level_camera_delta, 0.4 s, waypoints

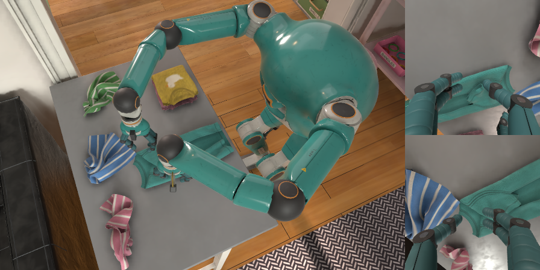R -191 959 502, 4 100 -9, 100 -4 0, 36, tips 0 -27 146, 12 26 147, -12 26 147. L -74 949 390, -3 100 9, -100 -2 -1, 36, tips 0 27 145, 12 -26 146, -12 -26 146. Base. Camera 1740, 2 87 50, 100 -2 0

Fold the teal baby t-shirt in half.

R489529495499452503501t500500500i500500500m500500500 L417539512502453496501t500500499i500500500m500500500 B500500500
